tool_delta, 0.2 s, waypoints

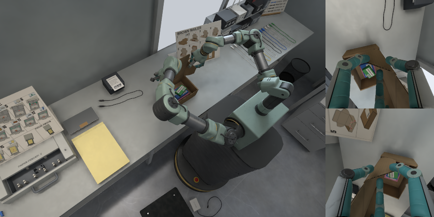R 322 967 885, -21 96 19, 28 24 -93, 39, tips 0 -24 146, 28 18 148, -21 13 146. L 109 966 717, -13 96 25, -84 -24 48, 39, tips 0 24 146, 29 -19 148, -21 -12 146. Base. Camera 1190, 11 87 48, 99 -12 0

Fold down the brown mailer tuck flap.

R503486473496494478495t500499501i494494499m500500501 L503513474504493523495t500500500i494505499m500499500 B500500500
